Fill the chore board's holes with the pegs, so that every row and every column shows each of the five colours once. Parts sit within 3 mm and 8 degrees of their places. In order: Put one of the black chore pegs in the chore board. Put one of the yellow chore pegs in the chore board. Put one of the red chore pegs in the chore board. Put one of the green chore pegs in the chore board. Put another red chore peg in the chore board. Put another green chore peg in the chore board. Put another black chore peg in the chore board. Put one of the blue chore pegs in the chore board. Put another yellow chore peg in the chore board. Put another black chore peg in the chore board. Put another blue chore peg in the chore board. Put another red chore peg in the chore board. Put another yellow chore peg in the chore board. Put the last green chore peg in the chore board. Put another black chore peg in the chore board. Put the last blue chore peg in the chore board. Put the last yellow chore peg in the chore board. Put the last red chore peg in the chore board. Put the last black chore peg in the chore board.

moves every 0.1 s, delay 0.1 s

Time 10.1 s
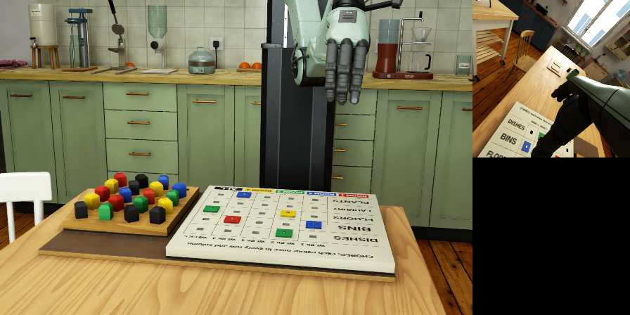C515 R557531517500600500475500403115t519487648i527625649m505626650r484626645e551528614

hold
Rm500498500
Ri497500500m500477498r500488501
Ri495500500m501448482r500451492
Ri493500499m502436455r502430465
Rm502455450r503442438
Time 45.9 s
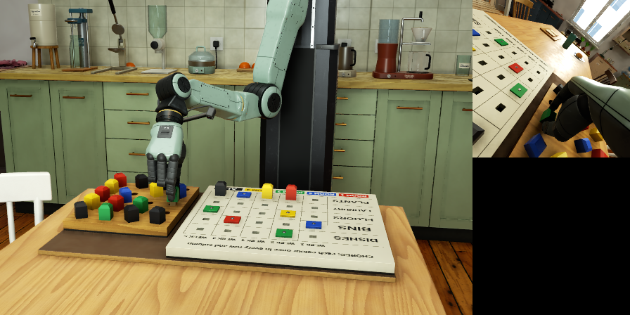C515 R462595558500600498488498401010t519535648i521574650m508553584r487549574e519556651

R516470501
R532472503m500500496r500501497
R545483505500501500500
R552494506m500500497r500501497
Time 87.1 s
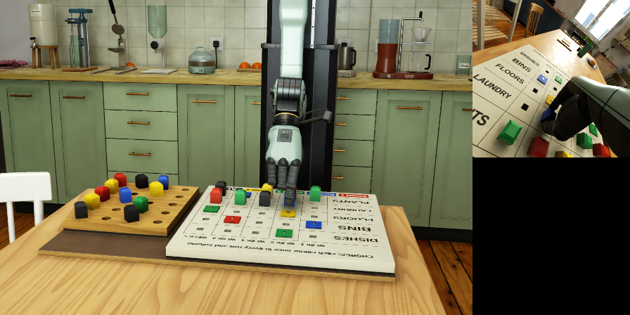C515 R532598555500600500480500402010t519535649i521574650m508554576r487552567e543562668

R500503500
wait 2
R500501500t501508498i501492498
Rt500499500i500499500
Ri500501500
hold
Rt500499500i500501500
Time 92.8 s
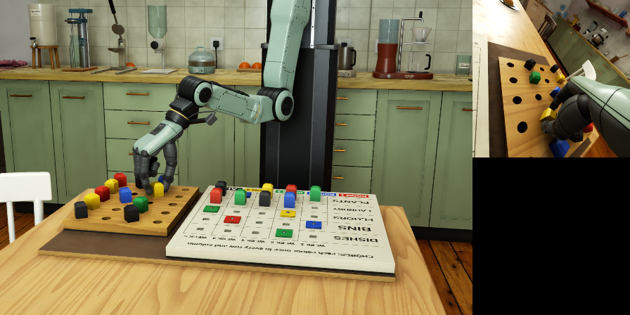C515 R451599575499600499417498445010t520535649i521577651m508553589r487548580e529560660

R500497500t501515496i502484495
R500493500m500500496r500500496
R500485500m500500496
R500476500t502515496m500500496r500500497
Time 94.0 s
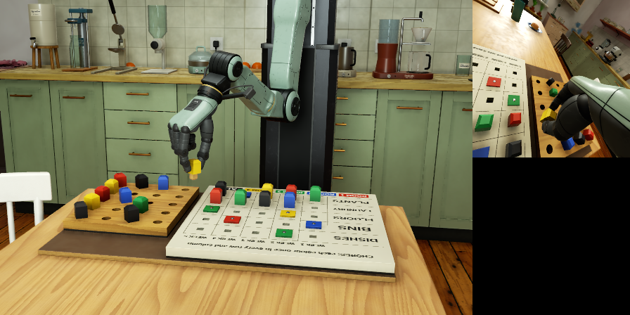C515 R477583569498600499430498428009t519535648i521574650m509553576r487550568e536561662

R552501488500487499500
R553501488500487499500
R553501488500488499500
R552500488500488499500
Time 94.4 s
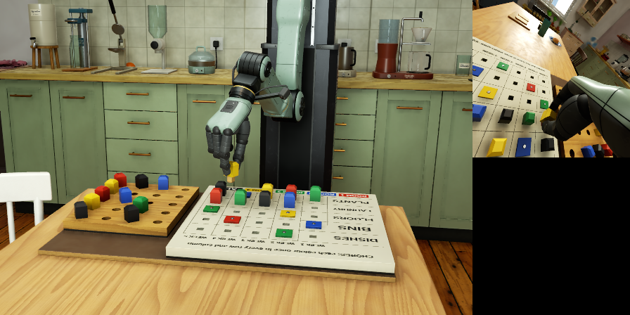C515 R500583563499600499446498416010t519535648i521574650m509554576r487551567e540561666

R552500488500487499500
R553501488500487499500
R553501488500487499500
R553501488500487499500
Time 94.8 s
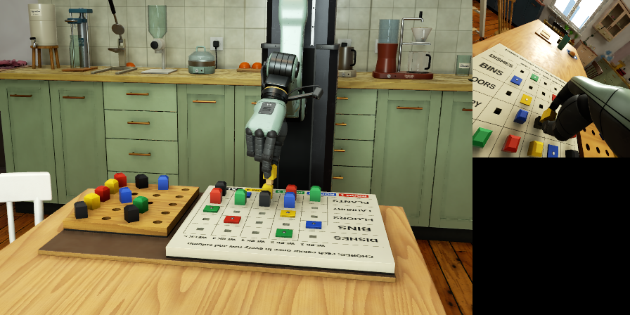C515 R523583558499600499462498407010t519536648i521574650m509554576r487551567e542561666

R548508489500489499500
R539519490500491498500
R526524493500493498500
R512522497
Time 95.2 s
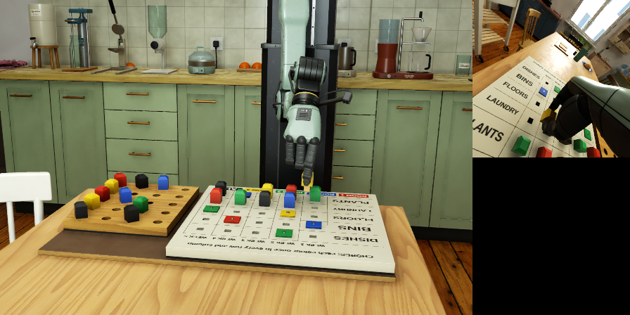C515 R543587553499600499478499402010t519536648i521574650m509554576r487551567e544561664

R502515500
R499507501
R500502500
R500502500
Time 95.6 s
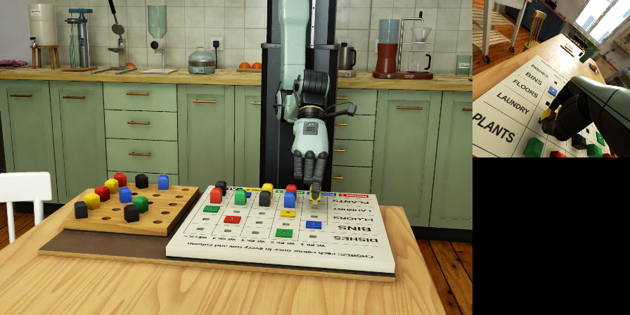C515 R546593553500600499481499402010t519536648i521574650m509554576r487551567e544561666

hold
hold
hold
hold
R500502499501499500500
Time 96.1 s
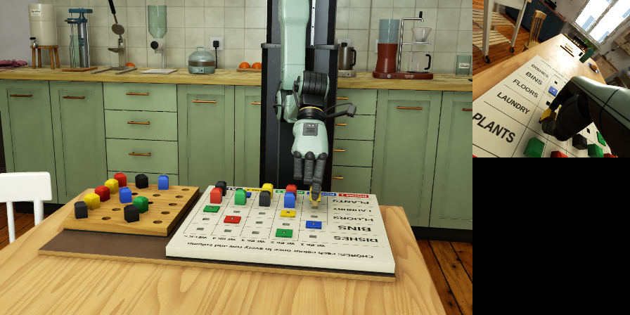C515 R546594553500600499481499402010t519536648i521574650m509554576r487551567e544561666

R500503499502499500500
R500504499
R500505500
R500505500
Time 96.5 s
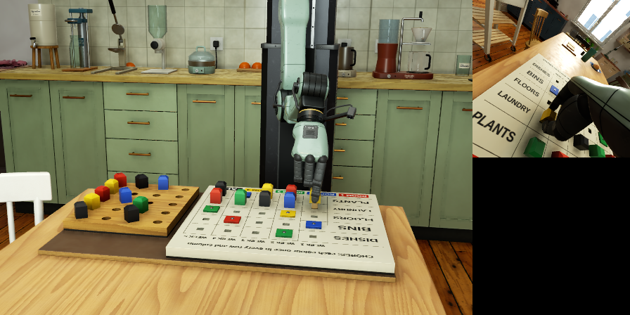C515 R546595552500600501482501402010t519536648i521574650m509554576r487551567e544561665

R500505500
R500505500
R500506500
R500506500
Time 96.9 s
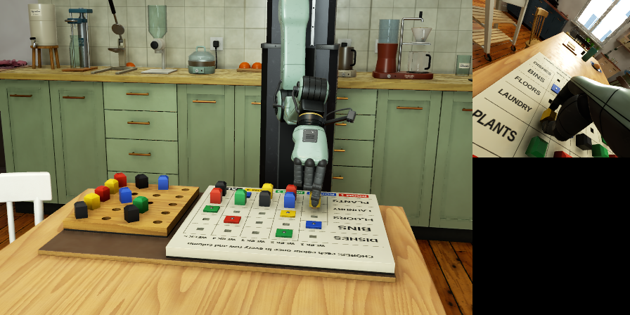C515 R546598552500600501482501402010t519536648i521574650m509554576r487551567e544561666

R500504500
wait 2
Rt501508498i501493498
Rt500499500i500499500
Ri500501500
hold
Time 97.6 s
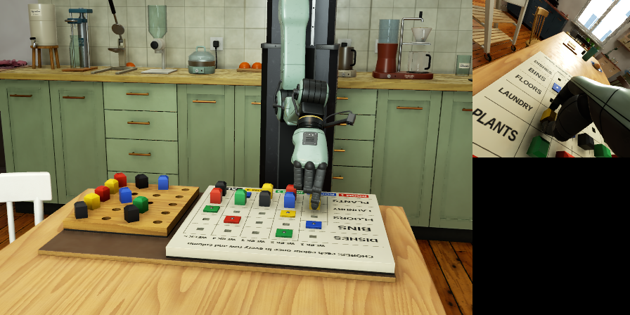C515 R546599552500600501482501402012t519534649i521576650m509554576r487551567e544561666

Rt500499500i500501500
hold
Rt500495500i499505500m500500501r500500501
Ri499506500m500501504r500498506
Rt500497500m500498508
Rt501500500m499498510r500499506
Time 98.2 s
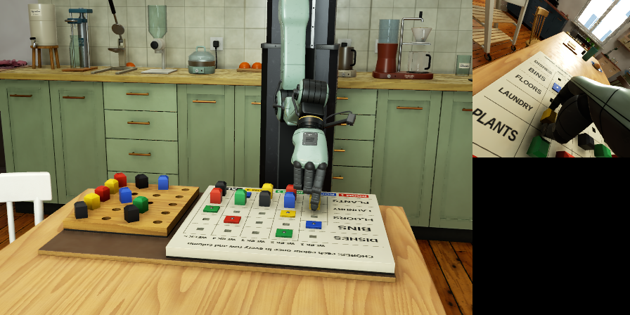C515 R546599552500600501482501402020t519529649i520581650m509555578r487550571e544561666

R500498500m499499505r500499507
R500494500t500501500m499501504
R500486500m500500503
R500478500m500500503
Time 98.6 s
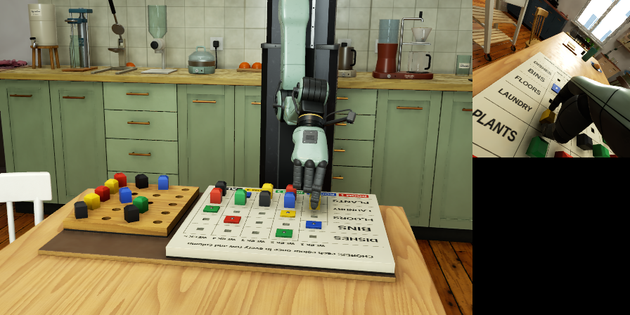C515 R546597552500600501482501402019t520530649i520583650m508553586r487548579e544561666

R489477498500503500500m500500502r500500501
R470482494500507500500m500500502
R457489491500510500500
R451496489500511500500
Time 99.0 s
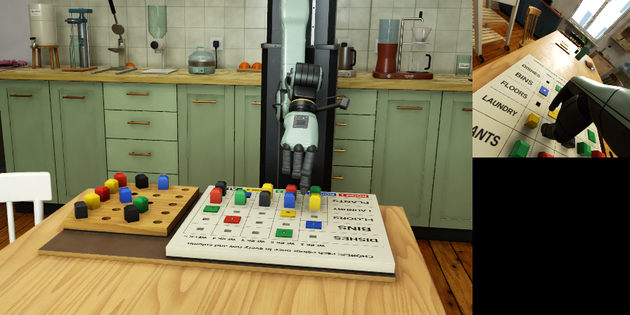C515 R538588551501600500475500403019t519530649i520583650m508552589r487548580e544561662

R449499489500512501500
R449500490500512501500
R449500489500512501500
R449500489500512501500
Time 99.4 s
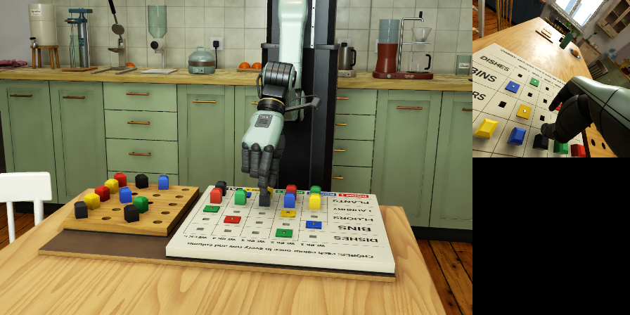C515 R515588546501600500458501409019t519530649i520583650m508552589r487548580e540560656

R449500489499512501500
R450500490499512501500
R450500490500512502500
R449500489500512502500
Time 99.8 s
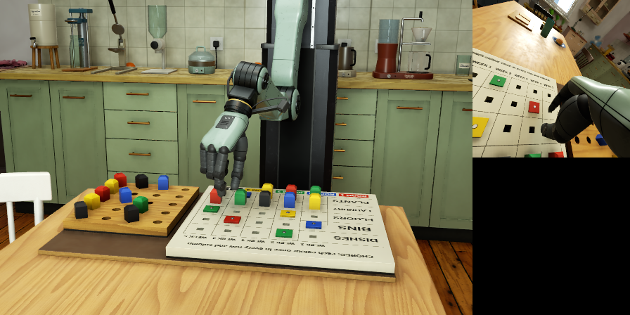C515 R493588542501600500442500418019t519530649i520583650m508552589r487548580e534557648

R449500489499512501500
R450500489499512501500
R450500489500512501500
R449500489500511501500
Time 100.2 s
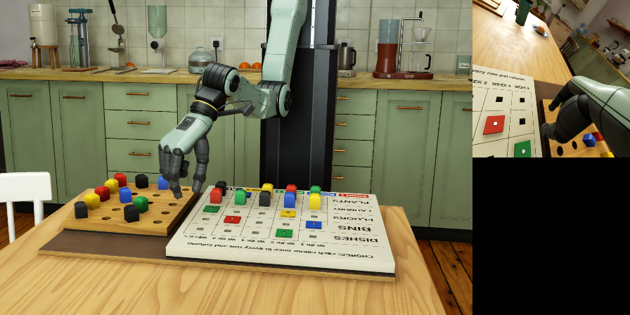C515 R470588537500600500428500430019t519530649i520583650m508552589r487548580e526553638

R450500489499511501500
R452501490499512502500
R460503491499510502500
R473506494499506501500
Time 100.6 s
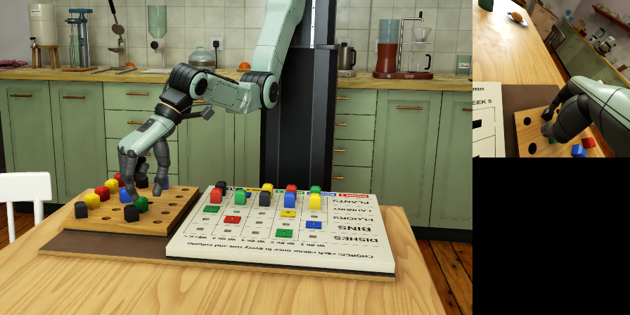C515 R448588533499600499417499444019t519530649i520583650m508552589r487548580e516545628

R486507497500503501500
hold
hold
hold
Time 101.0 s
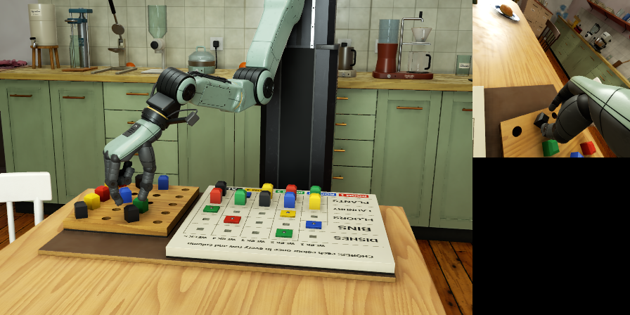C515 R443590531499600500415499447019t519530649i520583650m508552589r487548580e512542625

hold
R500508499
R500516499
R500519500
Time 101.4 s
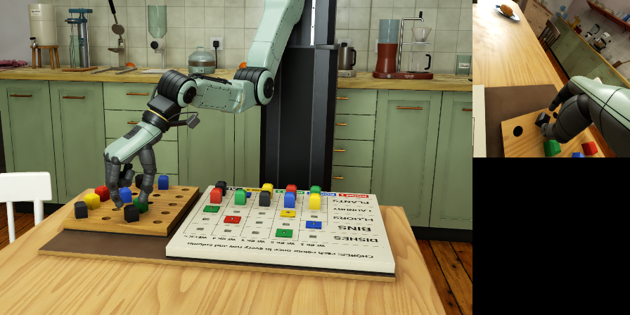C515 R443593531499600500415499447019t519530649i520583650m508552589r487548580e512542625

R500518500
R500511500
hold
hold
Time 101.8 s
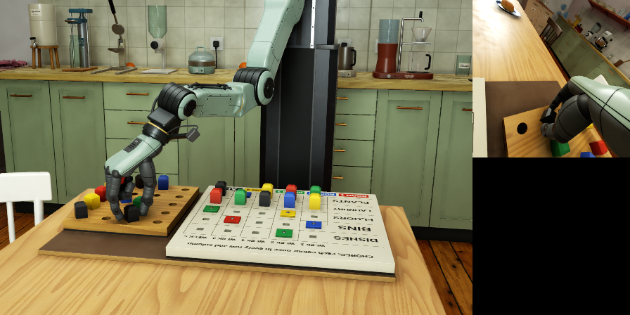C515 R443599531499600499415499447019t519530649i520583650m508552589r487548580e512542625

Rt500501500i500497500
Rt500505500i501494500
Ri501494500
Rt500504500i501493500
Rt500504500i500494500
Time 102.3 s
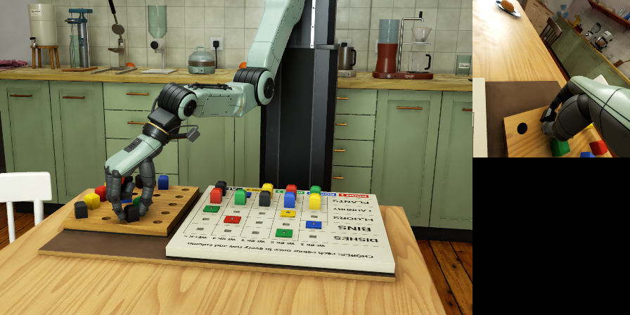C515 R443599531499600499415498447012t519534649i521577650m508552590r487548580e512542625

Rt500500499i500498499
Rt501506499i501493498m500500498r500500499
Rt501512497i502488496m500499496r500500496
R500499500t501516496i502485495
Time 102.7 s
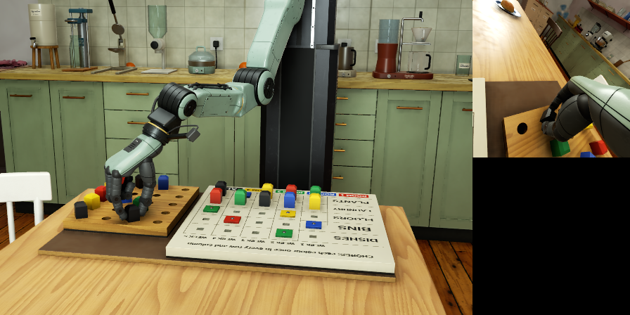C515 R443599531499600499415498447010t519534648i521575650m508553589r487548579e512542625

R501495500m500500496r500500496
R500489500t502516496i502485496m500500496r500500497
R500481500m500500496r500500497
R503473501500501500500m500500496r500501497
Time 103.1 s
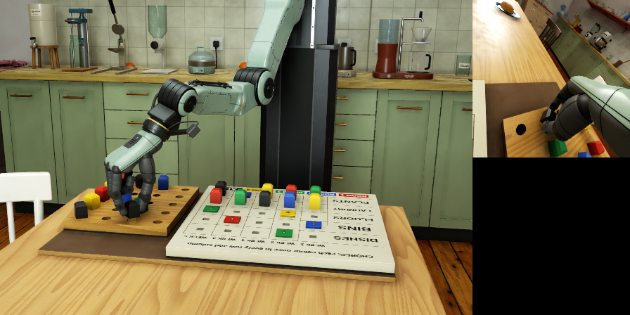C515 R443595531499600499415498447009t519535648i521574650m508552583r487549574e512542625

R516470504500506500500
R530472508500511500500m500500496r500501497
R541483510500515500500
R547494511501518499500m500501497r500501497
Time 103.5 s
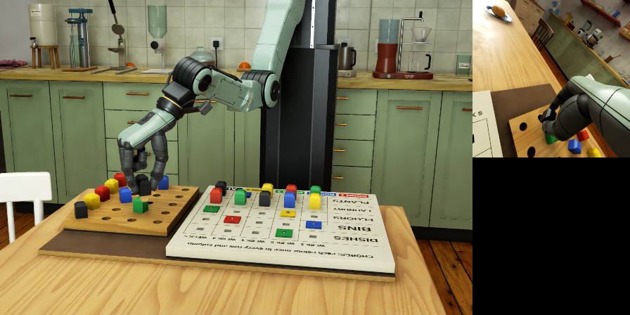C515 R452583534498600498410497457009t519536649i521574650m508552579r487550570e516544626

R549500512501518499500
R548501512501518500500
R549501512501518500500m500501499r500501499
R549500512501518499500
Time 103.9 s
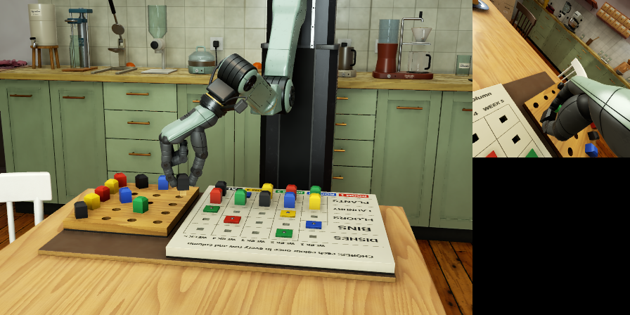C515 R473583539498600499401498484009t519536649i521574650m508553577r487551568e527548628

R549501512501518499500
R547504512501518499500
R541514511501516499500
R532523508501512499500
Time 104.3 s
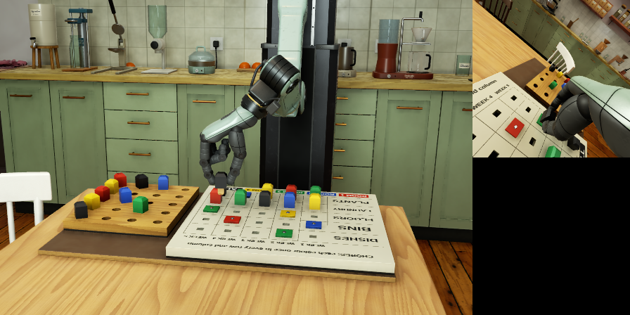C515 R494584544498600499401498510010t519536649i521574650m508554576r487551568e536550628

R519523504501507499500
R506518501
R500511500
hold
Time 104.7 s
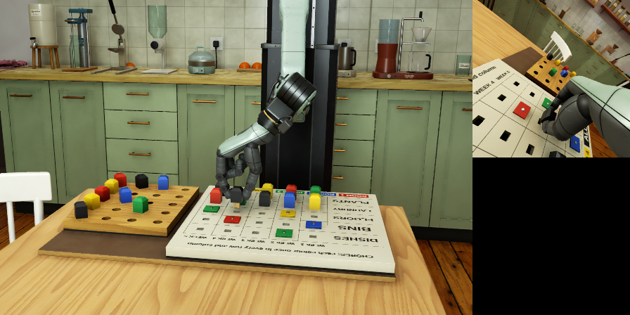C515 R500593546499600500402499519010t519536649i521574650m508554576r487551568e540550629

R500501500
hold
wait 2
R500500500
R500501500500499501500
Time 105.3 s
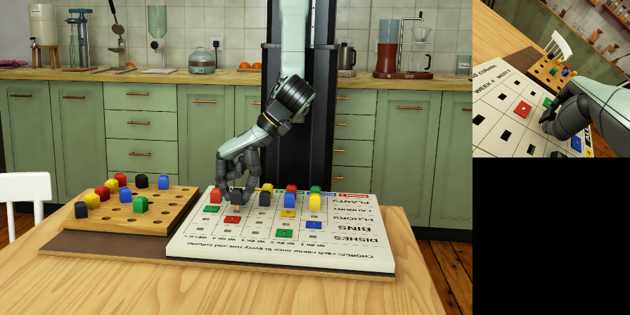C515 R500594546499600500402499519010t519536649i521574650m508554576r487551568e539550629

R500503500
R500504501
R500505500
R500506500
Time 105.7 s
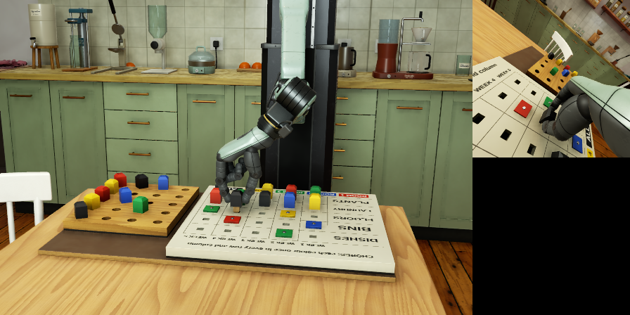C515 R500595546498600500402498518010t519536649i521574650m508554576r487551568e540550629

R500505500
R500505500
R500506500
R500506501
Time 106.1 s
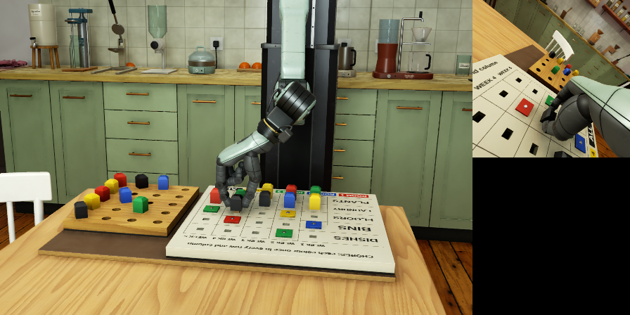C515 R500598546498600500402498518010t519536649i521574650m508554576r487551568e540551630

R500504500
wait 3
Rt501508498i501492498
Rt501500500i500499500
Rt500499500i500501500
hold
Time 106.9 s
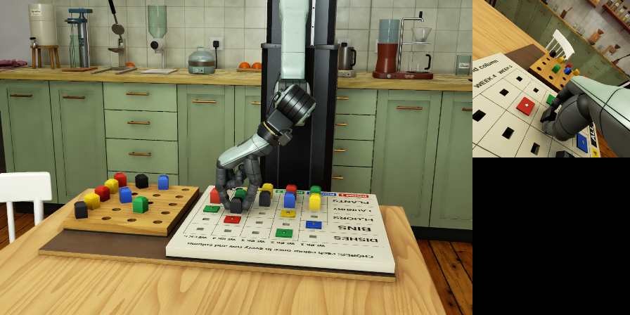C515 R500599546498600500402498518012t519534649i521576651m508554576r487551568e540551630

Rt500499500i500501500
hold
Rt500495500i499505500m500500501r500500501
Rt500494500i499507499m500501504r500498505
Rt500496500i499505499m500499508r500499506
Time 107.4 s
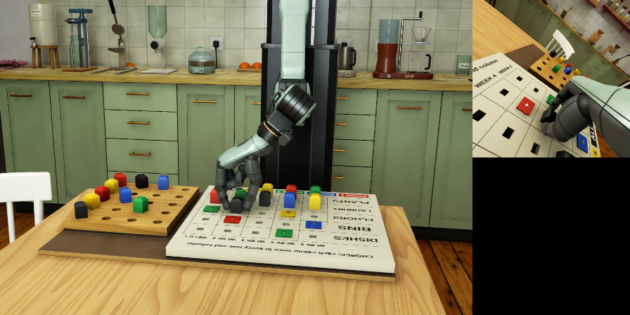C515 R500599546498600500402498518017t519531649i520579651m508554577r487551568e540551630

Rt501500500m500499505r500499506
R500497501m500499507r500499506
R500493501i500499500m500499506r500499505
R500487500t500501500m500499505r500499504
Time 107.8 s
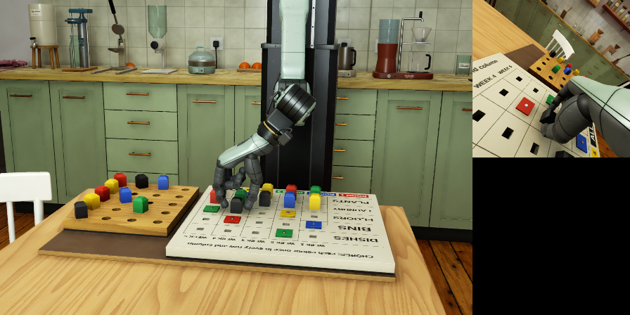C515 R500598546498600500402498518019t519529649i520583650m508553585r487549576e540551630

R500480499m500500503
R490478502500498500500
R472481507500493500500
R458489511500489500500
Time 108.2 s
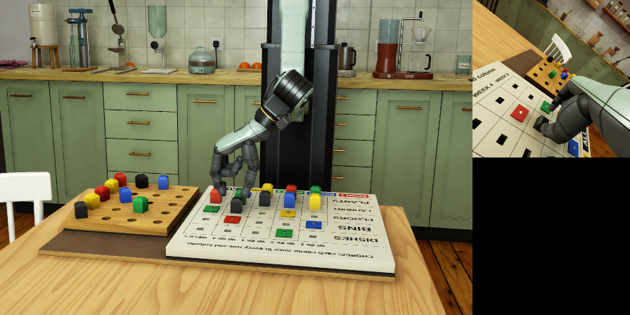C515 R497590546498600499401498515018t519530649i520582650m508552589r487548579e539551629

R452496513500488500500
R451499513500488500500
R451500512500488500500
R451500512500488501500
